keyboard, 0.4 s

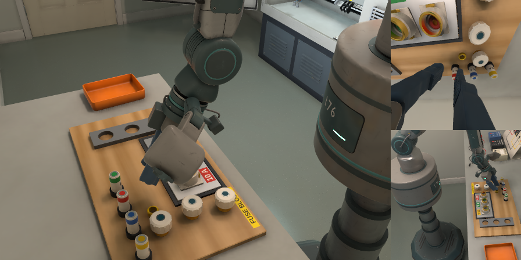R -80 472 494, -42 90 -14, 6 -12 -99, 27. Camera 566, 0 60 80, 100 0 0

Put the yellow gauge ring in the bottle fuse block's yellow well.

> a6 f30 s23 q1 l2
